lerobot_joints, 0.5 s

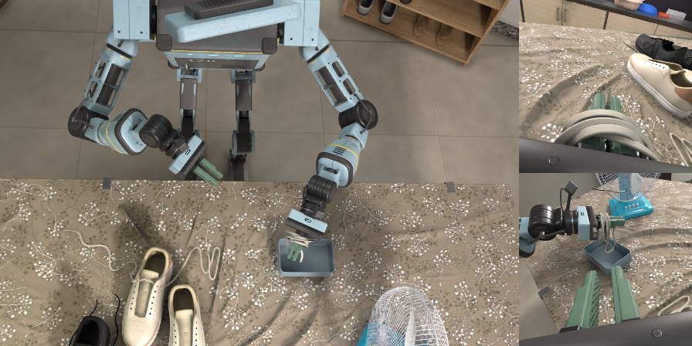R joints 83 27 -42 117 -122 60 9, 549 1 278, 49 79 -37, 85 -53 0, 15. L joints 80 40 -48 88 -136 29 16, 738 221 171, 87 -41 -29, -43 -90 -1, 4. Torso joints 374. Camera 1219 -3 1694, -44 8 -90, 2 100 8
{"right_j1.pos": 82.6, "right_j2.pos": 27.2, "right_j3.pos": -42.4, "right_j4.pos": 116.6, "right_j5.pos": -122.4, "right_j6.pos": 59.9, "right_j7.pos": 9.0, "right_grip.pos": 13, "left_j1.pos": 79.6, "left_j2.pos": 40.4, "left_j3.pos": -47.9, "left_j4.pos": 87.6, "left_j5.pos": -136.2, "left_j6.pos": 28.7, "left_j7.pos": 16.0, "left_grip.pos": 3, "t1.pos": 373.9}

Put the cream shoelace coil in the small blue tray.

{"right_j1.pos": 83.2, "right_j2.pos": 27.8, "right_j3.pos": -43.2, "right_j4.pos": 116.7, "right_j5.pos": -122.2, "right_j6.pos": 59.0, "right_j7.pos": 9.5, "right_grip.pos": 13, "left_j1.pos": 81.2, "left_j2.pos": 44.3, "left_j3.pos": -54.6, "left_j4.pos": 83.1, "left_j5.pos": -127.3, "left_j6.pos": 24.2, "left_j7.pos": 10.7, "left_grip.pos": 6, "t1.pos": 374.2}
